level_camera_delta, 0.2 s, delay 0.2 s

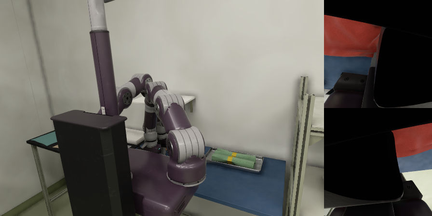R -89 621 1055, 0 100 0, 88 0 -47, 2. L -35 623 1150, 0 100 0, -88 0 47, 2. Base. Camera 1480, -2 27 96, 100 6 0

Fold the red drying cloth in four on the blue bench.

R474508515500503500501 L482507511501502501498 B500500500
